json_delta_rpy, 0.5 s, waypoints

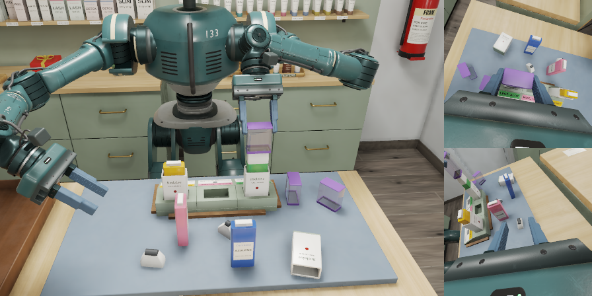R 625 -182 197, 13 81 -58, 99 -17 0, 43. L 453 153 241, 63 0 -77, 1 -100 0, 56. Base. Camera 1181 24 640, -85 5 -52, 6 100 0

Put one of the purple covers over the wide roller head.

{"right": {"position": {"x": 0.0, "y": -0.1, "z": 0.0}}, "left": {"position": {"x": -0.4, "y": 0.1, "z": -28.0}, "rotation": {"roll": 0.0, "pitch": 0.0, "yaw": -0.1}, "grip": 0.50}, "base": {"forward": -0.2, "left": -0.2, "turn_left": 0.0}}
